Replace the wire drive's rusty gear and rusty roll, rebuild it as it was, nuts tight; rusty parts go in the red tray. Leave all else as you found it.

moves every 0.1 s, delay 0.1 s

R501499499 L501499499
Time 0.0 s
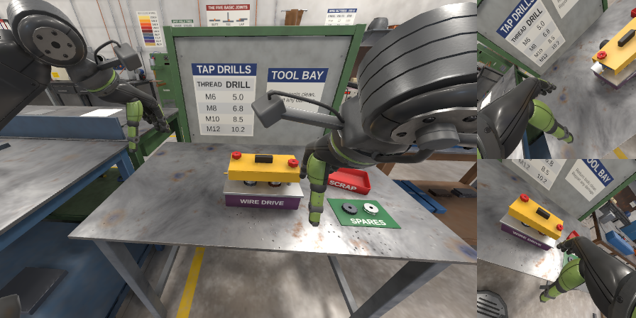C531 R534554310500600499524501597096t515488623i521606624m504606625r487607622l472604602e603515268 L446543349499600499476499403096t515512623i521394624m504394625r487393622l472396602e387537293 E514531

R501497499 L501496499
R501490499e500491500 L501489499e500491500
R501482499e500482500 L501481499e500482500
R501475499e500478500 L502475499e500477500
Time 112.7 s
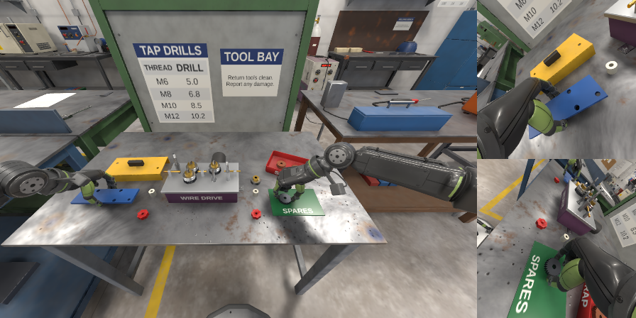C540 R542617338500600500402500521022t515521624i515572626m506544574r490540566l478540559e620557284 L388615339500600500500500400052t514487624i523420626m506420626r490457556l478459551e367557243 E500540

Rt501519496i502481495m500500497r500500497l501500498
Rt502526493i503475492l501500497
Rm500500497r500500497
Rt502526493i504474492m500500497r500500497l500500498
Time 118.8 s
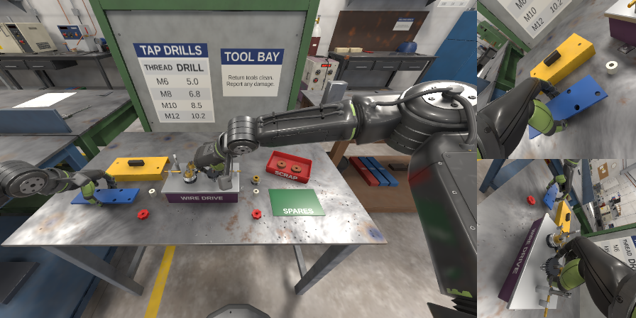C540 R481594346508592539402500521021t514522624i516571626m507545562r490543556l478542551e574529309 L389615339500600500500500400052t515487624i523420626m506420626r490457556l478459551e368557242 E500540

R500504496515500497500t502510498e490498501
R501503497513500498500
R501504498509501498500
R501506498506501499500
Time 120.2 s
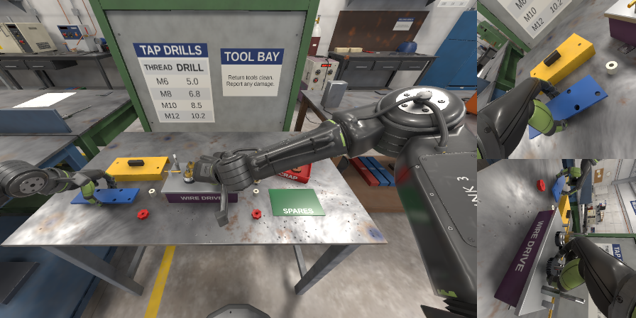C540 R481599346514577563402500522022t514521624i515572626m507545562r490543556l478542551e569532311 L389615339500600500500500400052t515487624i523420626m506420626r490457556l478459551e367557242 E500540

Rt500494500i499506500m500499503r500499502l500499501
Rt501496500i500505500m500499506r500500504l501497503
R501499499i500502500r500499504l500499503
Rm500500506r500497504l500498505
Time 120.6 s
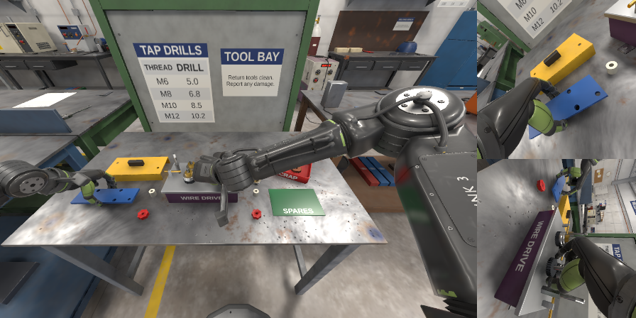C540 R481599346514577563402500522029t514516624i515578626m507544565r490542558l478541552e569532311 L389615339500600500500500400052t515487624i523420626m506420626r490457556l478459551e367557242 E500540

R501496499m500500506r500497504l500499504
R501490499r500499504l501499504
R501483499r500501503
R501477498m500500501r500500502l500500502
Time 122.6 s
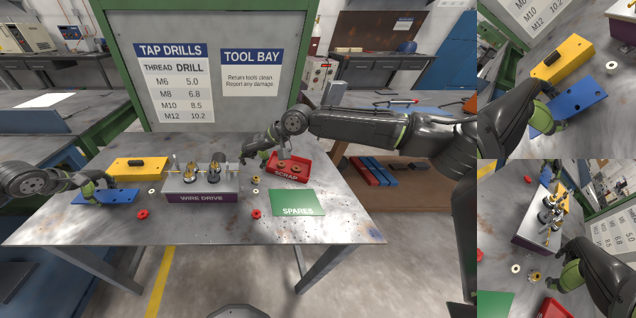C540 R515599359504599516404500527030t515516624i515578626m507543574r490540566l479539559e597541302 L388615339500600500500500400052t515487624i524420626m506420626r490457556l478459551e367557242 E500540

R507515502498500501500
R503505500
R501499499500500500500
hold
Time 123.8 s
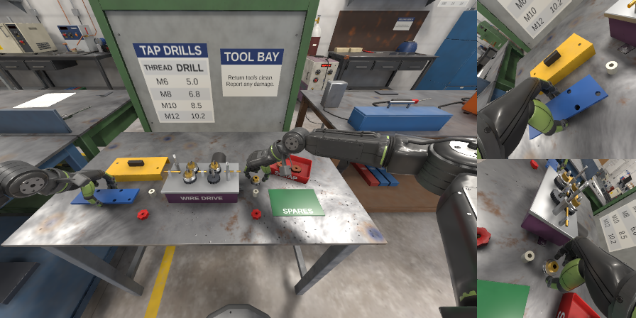C540 R519616360503599512404500528024t515519624i515574626m507543574r490540566l479539559e598550304 L388615339500600500500500400052t515487624i524420626m506420626r490457556l478459551e367557242 E500540

R501501499t500504500i500499499
Ri500494499
Rt501513497i502485496m500500498r500500498l500500498
Rt502522494i503476493m500500497r500500497l501500497
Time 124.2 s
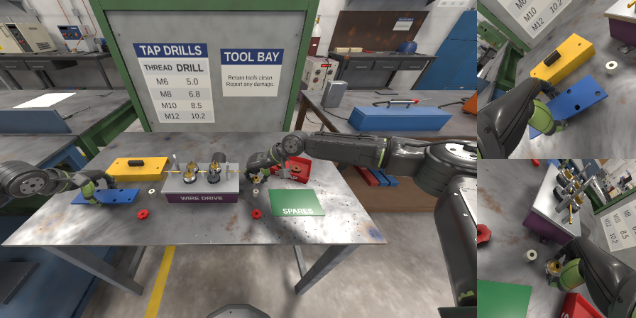C540 R519618360503599512404500528022t515521625i515572625m507543574r490540566l479539559e598551304 L388615339500600500500500400052t515487624i524420626m506420626r490457556l478459551e367557242 E500540

Rt502525493i504474492m500500497
R501498499t502525493i504474492m500500497r500500497l501501497
R501495499m500500497r500500497
R501492499m500500497l500500498
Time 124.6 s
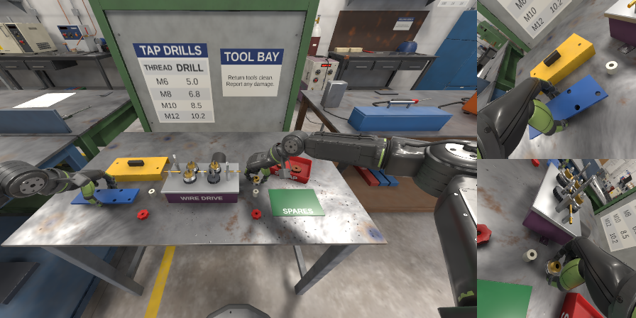C540 R519618360503599512404500528020t515522624i516570625m507543570r490540563l479539556e598551304 L388615339500600500500500400052t515487624i524420626m506420626r490457556l478459551e367557242 E500540

R501487499m500500497r500500497l500500498
R500482499
R498474498m500500497r500501497l500501498e498484499
R494464496
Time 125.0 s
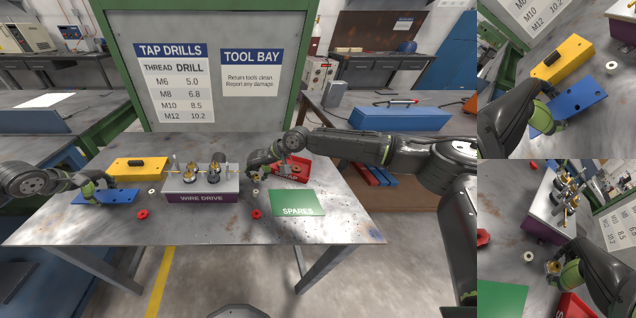C540 R519613360503599512404500528020t515522624i517570625m507544567r491540559l479540554e598549303 L388615339500600500500500400052t515487624i524420626m506420626r490457556l478459551e367557242 E500540

R489455494
R485452493t503525493m500501498r499501498l500501499
R482451492
R480452491e485475501
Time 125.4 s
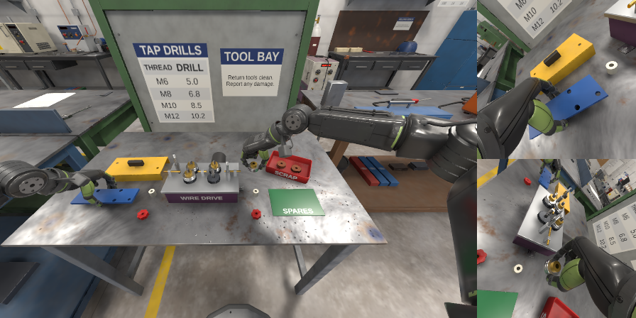C540 R514595359503599512404500528020t515522624i517570625m507544564r490541557l479541552e596539303 L388615339500600500500500400052t515487624i524420626m506420626r490457556l478459551e367557242 E500540

R472460488e479473502
R463470485r500502499l500500499
R457484483
R455495482
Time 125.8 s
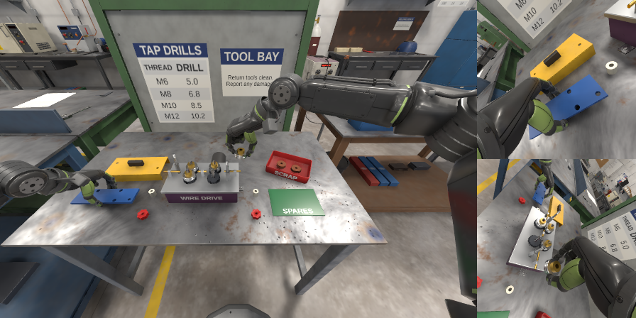C540 R501578354504599512404500528020t516522624i517570625m507545563r490542556l478542551e588529304 L388615339500600500500500400052t515487624i524420626m506420626r490457556l478459551e367557242 E500540

R458506483e468491507
R466513486e472495506
R482517492e484502505
R495517496
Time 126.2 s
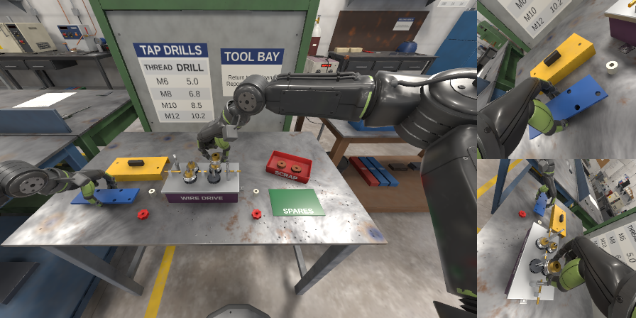C540 R483580347504599512404500528020t516522624i517570625m507545563r490543555l478542551e575525307 L389615339500600500500500400052t515487624i524420626m506420626r490457556l478459551e368557242 E500540

R501509499
R502502499 Li498515497m500516496
hold
hold
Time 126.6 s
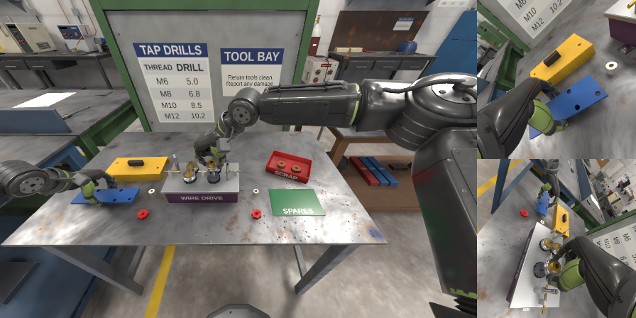C540 R481585347503599512404500528020t516522624i517570625m507545563r490543555l478542551e573527308 L389614339500600500500500400052t515487624i524420626m506420626r490457556l478459551e367557242 E500540

hold
R501500500
R501503501
R501504500
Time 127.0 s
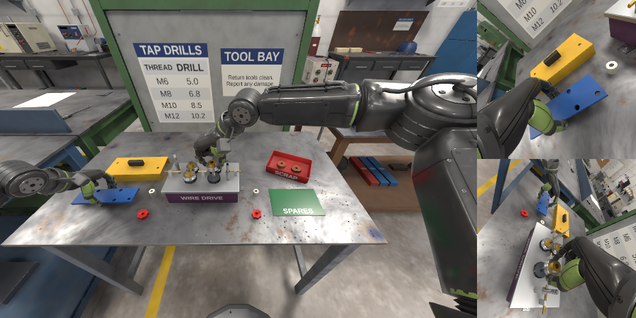C540 R481585347503599512404500528020t516522624i517570625m507545563r490543555l478542551e574527308 L389615339500600500500500400052t515487624i524420625m506420626r490457556l478459551e368557242 E500540

R501504499
R501503498
R501504499
R501504499t503526493i502475492
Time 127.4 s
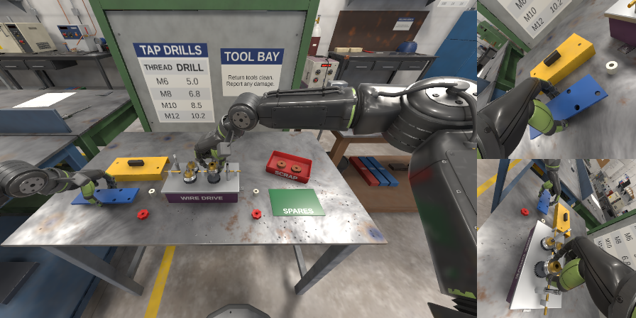C540 R481588347503599512404500528020t516522624i517570625m507545563r490543555l478542551e573528309 L389615339500600500500500400052t515487624i524420625m506420626r490457556l478459551e367557242 E500540

R501504499
R501504499
R501504499
R501504498
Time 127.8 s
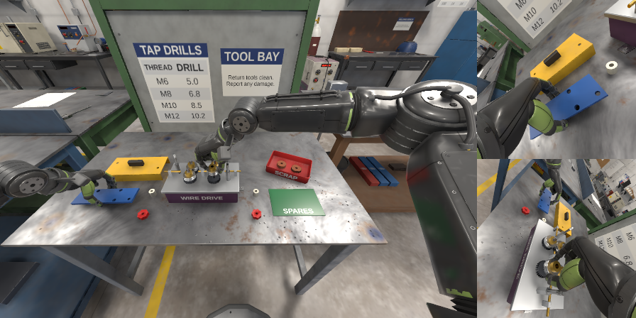C540 R481590347503599512404500528020t517522624i516570625m507545563r490543555l478542551e573529309 L389615339500600500500500400052t515487624i524420625m506420626r490457556l478459551e367557242 E500540

R501504498
R501504499
R501504499
R501504499
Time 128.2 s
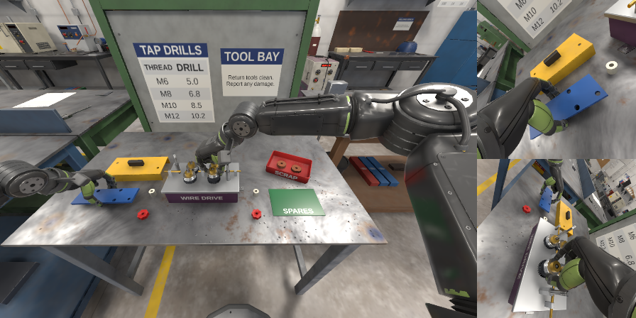C540 R481593347503599512404500528020t518522624i516570625m507545563r490543555l478542551e573530310 L389615339500600500500500400052t515487624i524420625m506420626r490457556l478459551e367557242 E500540

R501504499
R501504498e497498500
R501503498e497498500
Rt501525493
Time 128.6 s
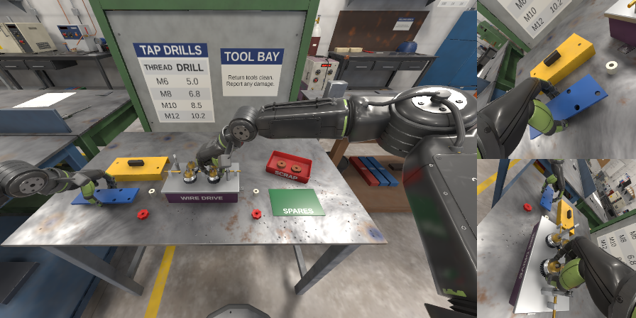C540 R481595347503599512404500528020t518522624i516570625m507545563r490543555l478542551e573531310 L389615339500600500500500400052t515487624i524420625m506420626r490457556l478459551e367557242 E500540

R501499499
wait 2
R501499499t500513497i501487497
Rt500501500i500499500
Rt500498500i500502500
Rt500496500i500504500
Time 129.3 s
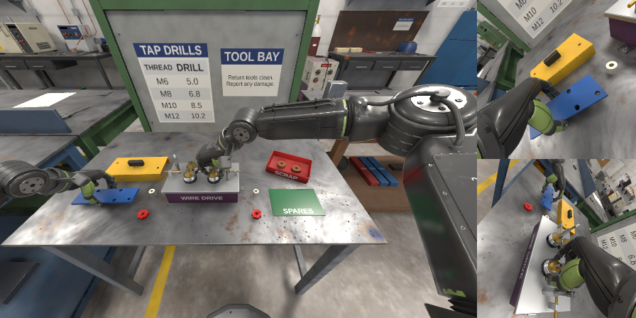C540 R481596347503599512404500528022t518521625i515571626m507545563r490543555l478542551e573531310 L389615339500600500500500400052t515487624i524420625m506420626r490457556l478459551e367557242 E500540

Rt499494500i500506500m500499503r500499502l500499501
Rt498495500i500506500m500500506r500496504l501498505
Rt498498500i500503500m500498507r500499505l501499504
Rm500500506r500499503l501498504
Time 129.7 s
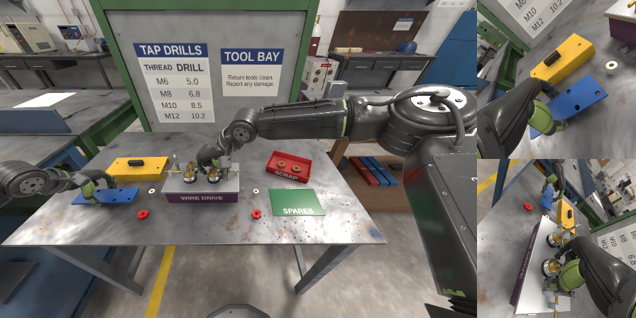C540 R481596347503599512404500528030t516515625i516578626m507544567r490541558l478540553e573531310 L389615339500600500500500400052t515487624i524420625m506420626r490457556l478459551e367557242 E500540

R501494499m500500505r500501504l500499504
R501485499r500500504l500499504
R501476499m500500502l500501503
R502470499r500500502l501500502
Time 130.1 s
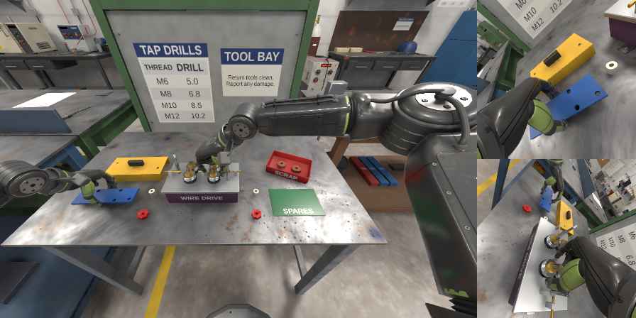C540 R481592347503599512404500528030t516516625i516578626m507544573r490541563l478539558e573530309 L389615339500600500500500400052t515487624i524420625m506420626r490457556l478459551e367557242 E500540

R503467499500501500500r500500502
R506468499499503500500r500499501e502485493
R514475498499507501500r500499501
R525486497498512502500
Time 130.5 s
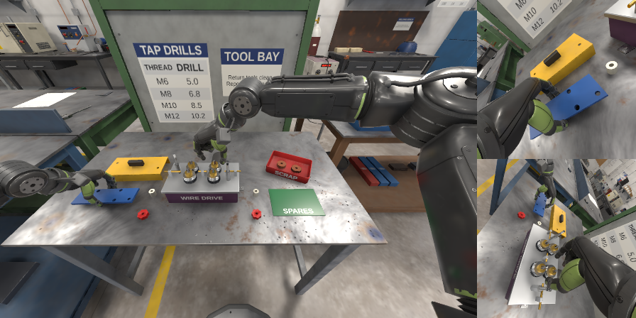C540 R483579347504599511405500531030t515516625i516578626m507543574r490541565l479539560e574525307 L389615339500600500500500400052t515487624i524420625m506420626r490457556l478459551e368557242 E500540

R532495497497516502500
R535499497497518502500e523486484
R535500497497519502500
R535502497497519502500
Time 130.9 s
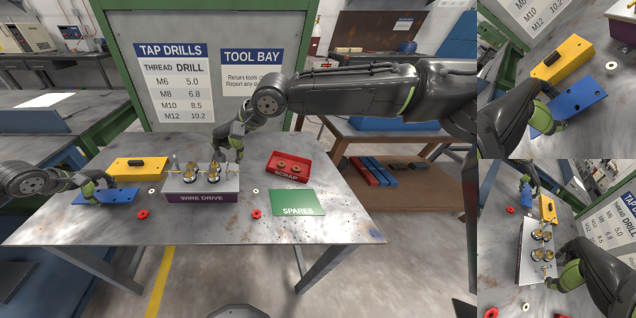C540 R496577346503600506416499554030t515516625i516578626m507543574r490540566l479539560e584519301 L389615339500600500500500400052t515487624i524420625m506420626r490457556l478459551e367557242 E500540

R534512497497517501500
R532526498498516501500
R528536498498515502500e511503495
R523541498498513501500
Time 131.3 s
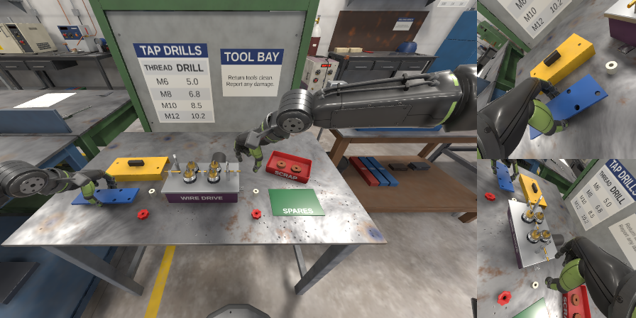C540 R510585345501600502433499574030t515516625i516578626m507543574r490540566l479539560e593518295 L388615339500600500500500400052t515487624i524420625m506420626r490457556l478459551e367557243 E500540

R518536498499509501500
R513527498499506501500
R508515498499504500500
hold
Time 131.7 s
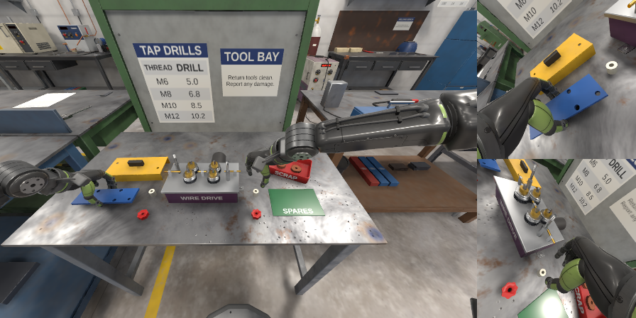C540 R517600345500600500442500582030t515516625i516578626m507543574r490540566l479539560e597522295 L388615339500600500500500400052t515487624i524420625m506420626r490457556l478459551e367557242 E500540

R501500499
hold
R501499499
Rt499499500i500501500m499500501
Rt499494501i501508501m499501512
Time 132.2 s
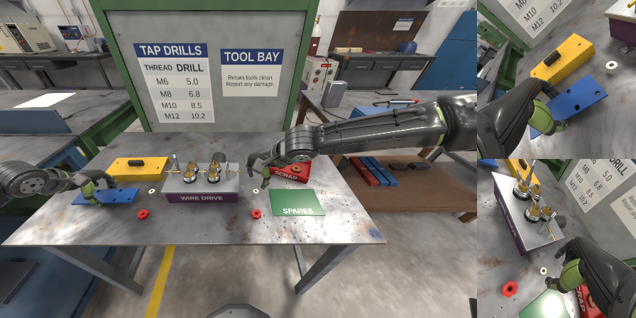C540 R517600344500600500443500582030t515516625i516578626m507543574r490540566l479539560e597522296 L388615339500600500500500400052t515487624i524420625m506420626r490457556l478459551e367557242 E500540

R501499499t500484501i504519501m498509532
Rt500477499i505521500m499538547
Rt500479497i506519497m500560537
Ri505510497m502547518
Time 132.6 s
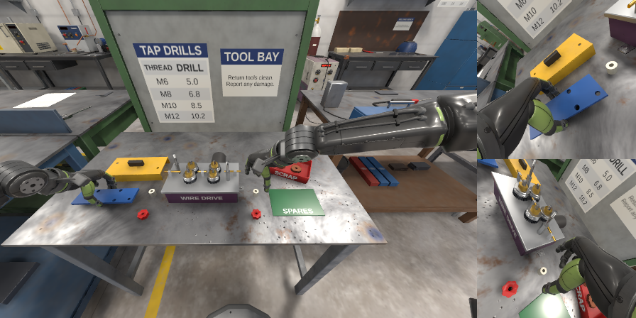C540 R517600344500600500443500582069t515497625i520598626m504564617r490540566l479539560e597523296 L388615339500600500500500400052t515487624i524420625m506420626r490457556l478459551e367557242 E500540

Rm502528502
Rm501511500
hold
hold
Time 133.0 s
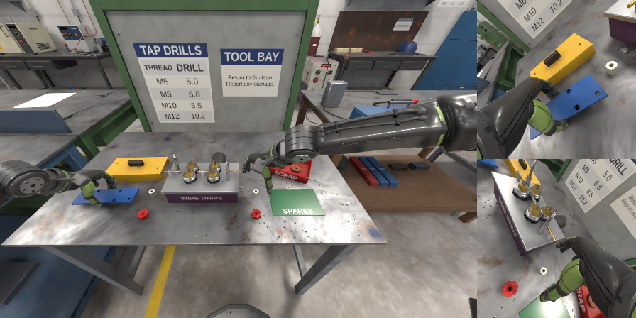C540 R517600344500600500443500582096t515488623i524605624m506605625r490540566l479539560e597523296 L388615339500600500500500400052t515487624i524420625m506420626r490457556l478459551e367557242 E500540

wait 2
Rt500503502i500497502m500497500 L502488499
Rt500506502i500494502m500495500 L506478499
L516468501t501469493i499514498
Rt500507501i500494500m500495500 L526461503
